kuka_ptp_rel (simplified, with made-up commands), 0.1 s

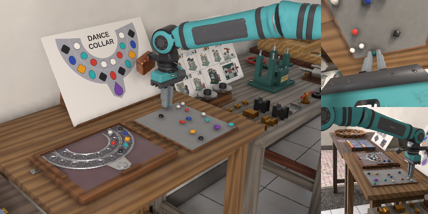R joints 4 17 90 0 73 15, 820 -50 850, 0 0 -100, 33 95 0, 12. Camera 255 1126 1450, 40 -81 -43, -89 -45 1

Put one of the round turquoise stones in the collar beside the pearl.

PTP_REL {A1 0.02, A2 -0.02, A3 -0.05, A4 0.00, A5 0.08, A6 -0.02}
GRIP(0.0)
